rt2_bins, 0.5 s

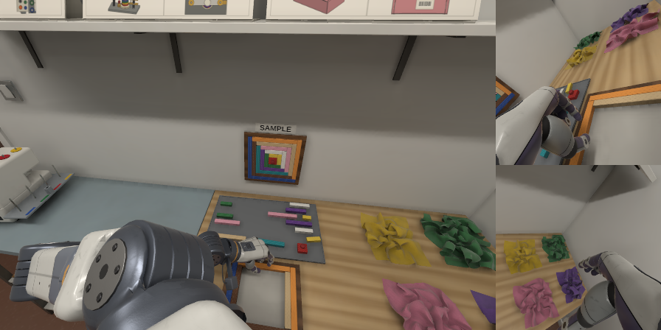R 595 35 522, 0 0 -100, 100 0 0, 96, tips 15 -12 123, 21 106 124, 4 106 125, -13 107 122, -28 104 102. L 330 366 65, 27 -11 -96, -95 12 -28, 13, tips 15 -27 124, 15 -67 125, 7 -44 74, -10 -40 66, -22 -39 59. Base. Camera 95 75 738, 42 70 -58, 86 -52 0

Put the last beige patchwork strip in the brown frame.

0 128 128 128 128 128 128 0 128 128 128 128 128 128 128 128 128 128 128 128 128 128 128 119 186 128 128 146 199 220 128 128 128 128 128 128 128 128 128 128 128 128 128 128 128 128 128 128
